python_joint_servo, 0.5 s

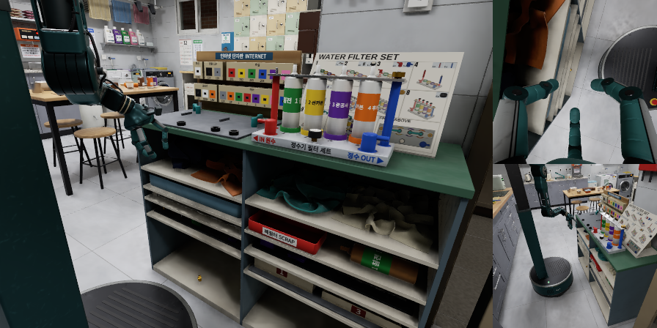R joints -44 -5 88 -59 -78 -103, 369 77 702, 17 -31 -93, -86 41 -30, 59, tips 0 -38 152, 33 19 153, -33 19 153. Torso joints 671. Base. Camera -303 -549 983, 86 37 -35, 40 -92 2
arm.servo_j([-0.760, -0.093, 1.544, -1.032, -1.356, -1.796])
arm.gripper.move(0.059)
arm.move_thumb(0.000, -0.038, 0.152)
arm.move_index(0.033, 0.019, 0.153)
arm.move_middle(-0.033, 0.019, 0.153)
torso.move(0.671)
base.move(0.000, 0.000, 0.000)

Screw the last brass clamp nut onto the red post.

arm.servo_j([-0.760, -0.096, 1.564, -1.029, -1.365, -1.811])
arm.gripper.move(0.060)
arm.move_thumb(0.000, -0.039, 0.152)
arm.move_index(0.033, 0.020, 0.153)
torso.move(0.620)
